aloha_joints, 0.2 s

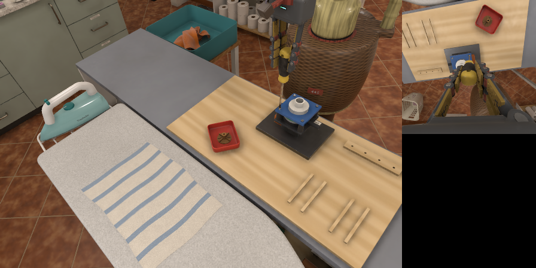R joints 9 1 21 92 0 65 -162, 552 -77 293, -1 1 -100, -45 -89 0, 31. Torso joints 243. Camera 1192 33 747, -56 -35 -75, -41 90 -12
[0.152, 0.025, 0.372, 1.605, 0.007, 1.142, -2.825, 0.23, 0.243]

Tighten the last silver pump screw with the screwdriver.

[0.154, 0.027, 0.376, 1.608, 0.007, 1.132, -2.617, 0.16, 0.243]
